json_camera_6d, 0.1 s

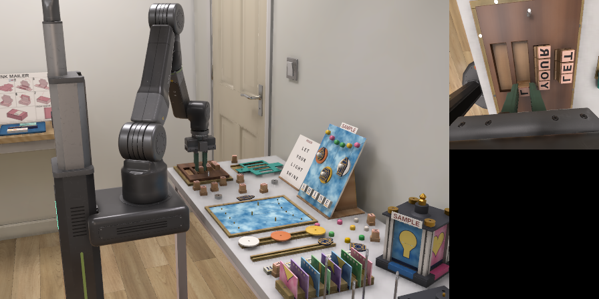R -93 70 1927, 1 96 28, 94 -10 32, 19. Base. Camera 653, -1 -96 -28
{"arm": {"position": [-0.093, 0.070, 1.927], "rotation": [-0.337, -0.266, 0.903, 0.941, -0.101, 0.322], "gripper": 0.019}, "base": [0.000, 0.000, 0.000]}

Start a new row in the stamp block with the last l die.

{"arm": {"position": [-0.093, 0.074, 1.927], "rotation": [-0.337, -0.265, 0.903, 0.941, -0.101, 0.322], "gripper": 0.000}, "base": [0.000, 0.000, 0.000]}
